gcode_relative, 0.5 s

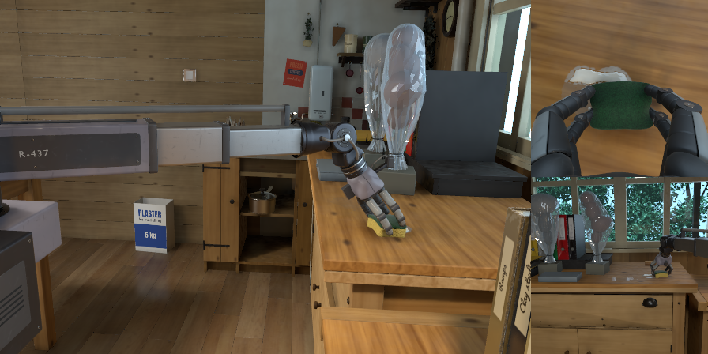R 402 -812 28, 13 -55 -82, -97 -24 1, 69, tips 19 -42 146, 18 43 147, -18 44 146, -18 -40 146. Camera -643 -578 376, 97 6 -23, 7 -100 2

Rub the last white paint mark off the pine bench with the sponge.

G91 G1 X28.1 Y-13.5 Z10.3 A-4.2 B-0.9 C0.0 S67.4
M100 (thumb) -1.0 -0.7 1.0
M100 (middle) 0.0 -1.9 -0.1
M100 (ring) 0.0 -1.5 -0.1
